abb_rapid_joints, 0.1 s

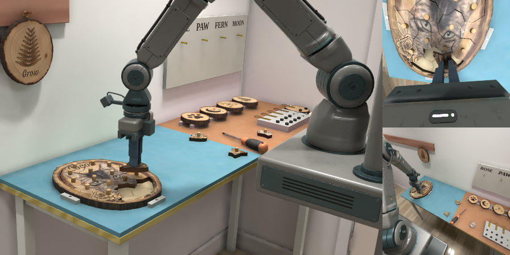R joints -36 41 -3 105 3 33 18, 475 284 859, 0 0 -100, 25 -97 0, 9. Torso joints 543. Base. Camera -277 1208 1331, 51 -80 -30, -83 -55 6
MoveAbsJ [-36.5,41.4,-2.5,105.4,2.5,33.4,17.9], vmax, fine, tool0;
g_MoveTo 8.9;
Set_torso [543.4];
Set_base [0.0,0.0,0.0];

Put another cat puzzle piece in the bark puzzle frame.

MoveAbsJ [-39.6,42.2,-0.3,105.0,-0.1,32.9,15.0], vmax, fine, tool0;
g_MoveTo 0.4;
Set_base [-0.1,0.0,0.0];
